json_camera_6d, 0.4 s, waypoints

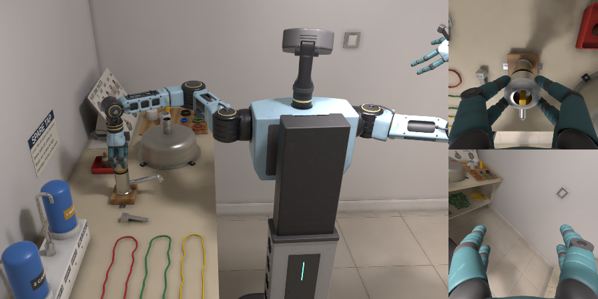R 731 -333 1513, -34 8 94, 69 -66 31, 112, tips 19 -66 131, 19 66 131, -19 66 131, -19 -66 131. L -395 45 1591, 0 87 49, -4 -49 87, 36, tips 19 25 130, 19 -27 131, -19 -27 131, -19 26 131. Base. Camera 1808, 0 -87 -49
{"right": {"position": [0.731, -0.333, 1.513], "rotation": [-0.641, -0.749, -0.168, 0.687, -0.657, 0.311], "gripper": 0.112, "thumb": [0.019, -0.066, 0.131], "index": [0.019, 0.066, 0.131], "middle": [-0.019, 0.066, 0.131], "ring": [-0.019, -0.066, 0.131]}, "left": {"position": [-0.395, 0.045, 1.591], "rotation": [-0.999, 0.017, -0.035, -0.039, -0.494, 0.868], "gripper": 0.036, "thumb": [0.019, 0.025, 0.130], "index": [0.019, -0.027, 0.131], "middle": [-0.019, -0.027, 0.131], "ring": [-0.019, 0.026, 0.131]}, "base": [0.000, 0.000, 0.000]}

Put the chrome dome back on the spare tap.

{"right": {"position": [0.731, -0.332, 1.513], "rotation": [-0.641, -0.749, -0.168, 0.687, -0.657, 0.311], "gripper": 0.112, "thumb": [0.019, -0.066, 0.131], "index": [0.019, 0.066, 0.131], "middle": [-0.019, 0.066, 0.131], "ring": [-0.019, -0.066, 0.131]}, "left": {"position": [-0.394, 0.055, 1.597], "rotation": [-0.999, 0.017, -0.035, -0.039, -0.495, 0.868], "gripper": 0.021, "thumb": [0.018, 0.003, 0.123], "index": [0.020, 0.011, 0.113], "middle": [-0.018, 0.010, 0.113], "ring": [-0.018, -0.010, 0.114]}, "base": [0.000, 0.000, 0.000]}
